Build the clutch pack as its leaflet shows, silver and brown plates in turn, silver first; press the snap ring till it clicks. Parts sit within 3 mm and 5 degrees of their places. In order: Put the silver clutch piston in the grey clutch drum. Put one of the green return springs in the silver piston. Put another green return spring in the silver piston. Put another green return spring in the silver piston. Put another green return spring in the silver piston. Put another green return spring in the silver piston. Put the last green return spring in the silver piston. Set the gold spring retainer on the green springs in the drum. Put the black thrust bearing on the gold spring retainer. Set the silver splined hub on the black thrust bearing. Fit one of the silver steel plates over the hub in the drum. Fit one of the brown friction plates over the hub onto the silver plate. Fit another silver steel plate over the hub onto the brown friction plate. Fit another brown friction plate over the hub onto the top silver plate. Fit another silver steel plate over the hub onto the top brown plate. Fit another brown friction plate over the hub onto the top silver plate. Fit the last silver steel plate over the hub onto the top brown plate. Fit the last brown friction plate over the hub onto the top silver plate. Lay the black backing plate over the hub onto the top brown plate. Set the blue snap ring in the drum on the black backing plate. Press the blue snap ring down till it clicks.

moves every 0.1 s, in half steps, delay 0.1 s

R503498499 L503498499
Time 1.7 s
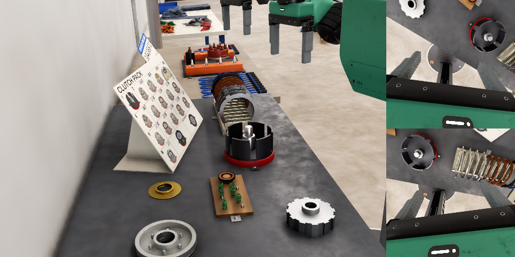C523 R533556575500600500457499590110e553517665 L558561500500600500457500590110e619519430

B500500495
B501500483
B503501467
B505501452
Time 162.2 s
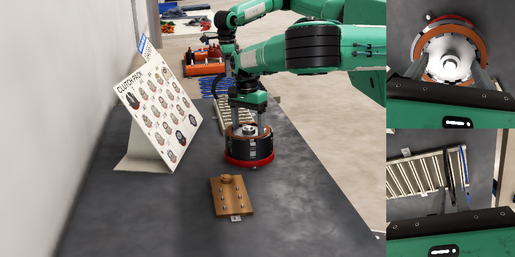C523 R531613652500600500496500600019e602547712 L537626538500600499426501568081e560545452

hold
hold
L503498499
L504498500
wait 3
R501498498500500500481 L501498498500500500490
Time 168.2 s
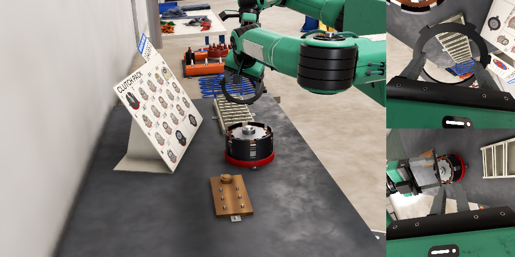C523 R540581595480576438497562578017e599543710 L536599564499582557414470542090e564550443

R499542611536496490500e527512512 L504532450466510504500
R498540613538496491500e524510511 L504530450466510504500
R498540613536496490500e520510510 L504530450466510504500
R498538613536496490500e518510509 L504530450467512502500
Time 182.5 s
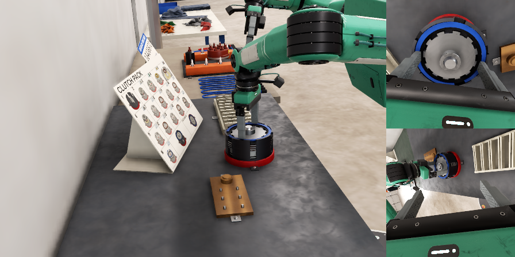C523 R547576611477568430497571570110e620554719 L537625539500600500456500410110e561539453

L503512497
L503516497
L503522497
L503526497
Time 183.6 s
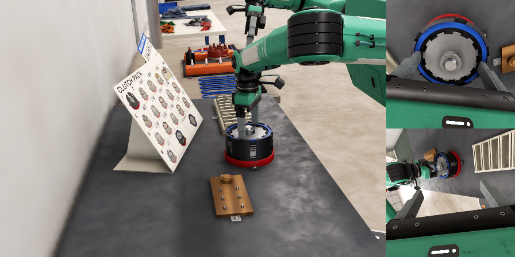C523 R547576611477568430497571570110e620554719 L537626539499600500456500410110e560540453

L503512497
L503502497
L503498497
L503496497500500500480e500490504
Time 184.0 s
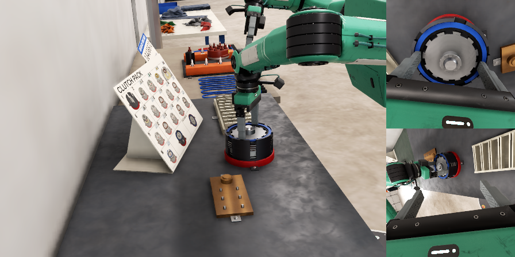C523 R547576611477568430497571570110e620554719 L537626539500600500456500410110e560540453

L503494497e500490504
hold
L503498499
L501500498
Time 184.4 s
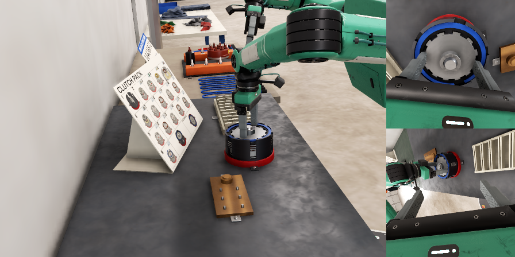C523 R547575611477568430497571570110e620554719 L537625539500600500456500410090e561539454

L501502498
L503504499
L503504499
L503504499
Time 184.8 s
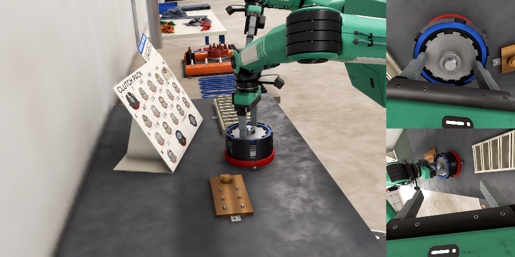C523 R547575611477568430497571570110e620554719 L537626539500600500456500410090e561539454

hold
L501502496500500500512
L501500496
hold
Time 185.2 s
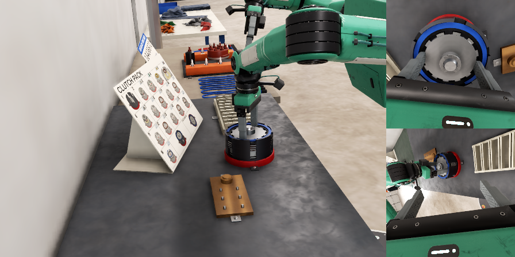C523 R547576611477568430497571570110e620554719 L537626539500600500456500410098e560539454

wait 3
L503496499
L503494499
L503492499
L503490499
hold
hold
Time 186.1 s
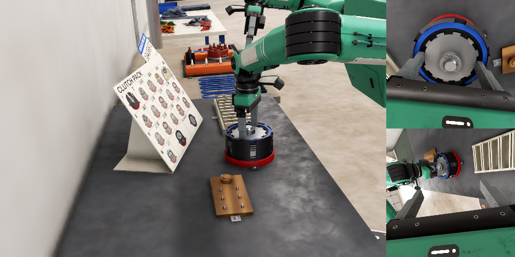C523 R547576611477568430497571570110e620554719 L537626539500600500456500410098e560539454

L503490499500500500490
hold
L503492497
hold
L501492496
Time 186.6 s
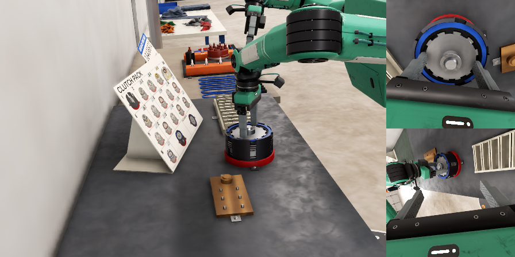C523 R547575611477568430497571570110e620554719 L537625539500600500456500410088e561539454

L501474498
L503450493
L505430482
L503426463
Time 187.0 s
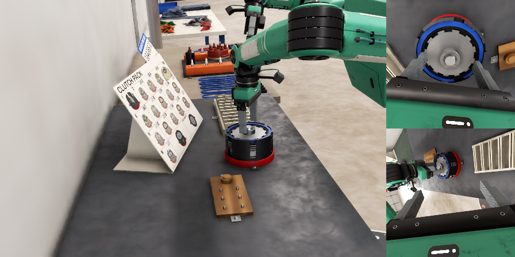C523 R547576611477568430497571570110e620554719 L537620538500600500456500410088e562536453

L503434441
L506442423500500500522
L507446415e554482431
L505448414e558482432
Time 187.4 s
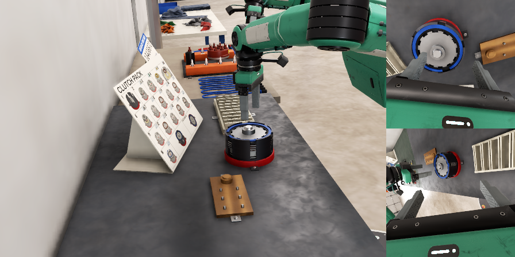C523 R547576611477568430497571570110e620554719 L538606527500600500456500410088e570531442

L507448415
L505454425
L503466446
L502480467500500500500
